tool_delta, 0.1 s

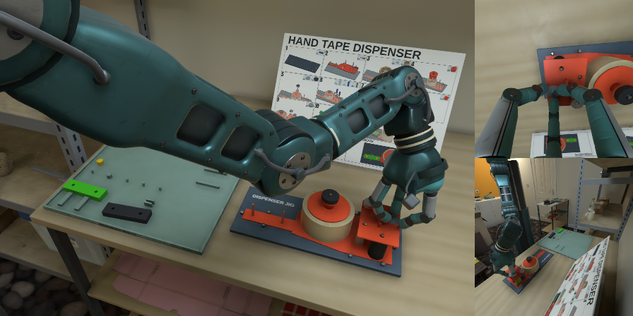R 291 522 469, -1 100 0, -59 -1 81, 19, tips 0 -19 153, 13 8 151, -16 9 153. Base. Camera 614, -1 63 78, 100 1 0

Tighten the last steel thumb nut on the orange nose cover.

R500500494500500502517t500492500i514508502m492504500 B500500500
